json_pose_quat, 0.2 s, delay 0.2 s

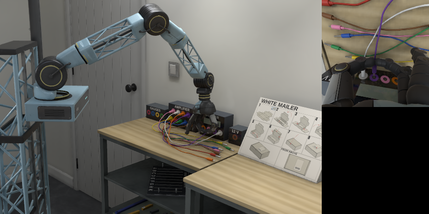R 768 298 51, 7 -10 -99, -74 67 -12, 0, tips 0 -12 158, 30 103 172, 0 8 160, -30 104 172. Base. Camera 548 -1797 757, -1 97 -26, 100 1 1
{"arm": {"position": [0.768, 0.298, 0.051], "rotation": [0.012, -0.404, 0.913, -0.058], "gripper": 0.000, "thumb": [0.000, -0.012, 0.158], "index": [0.030, 0.103, 0.172], "middle": [0.000, 0.008, 0.160], "ring": [-0.030, 0.104, 0.172]}, "base": [0.000, 0.000, 0.000]}

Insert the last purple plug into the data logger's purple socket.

{"arm": {"position": [0.775, 0.305, 0.037], "rotation": [0.015, -0.403, 0.913, -0.057], "thumb": [0.000, 0.001, 0.150], "index": [0.030, 0.099, 0.174], "middle": [0.000, -0.014, 0.146], "ring": [-0.030, 0.099, 0.174]}}
